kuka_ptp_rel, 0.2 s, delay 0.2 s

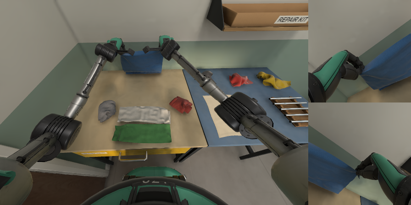R joints 64 11 -49 68 -5 -48 52, 760 -44 1001, 59 3 -81, 81 3 59, 0, tips 14 46 125, 22 53 126, 3 51 125, -13 47 122, -27 49 109. L joints 49 18 -25 79 1 -45 30, 751 192 992, 59 2 -81, -81 -2 -59, 0, tips 14 -48 121, 24 -52 125, 4 -56 126, -13 -49 122, -28 -51 109. Torso joints 257. Base. Head 0 46. Camera 128 0 1302, 61 0 -79, 0 -100 0

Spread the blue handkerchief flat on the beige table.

R: PTP_REL {A1 -4.27, A2 2.21, A3 -0.07, A4 5.91, A5 -2.05, A6 -1.90, A7 1.47}
L: PTP_REL {A1 -4.60, A2 1.27, A3 0.45, A4 4.83, A5 -1.46, A6 -0.59, A7 1.50}
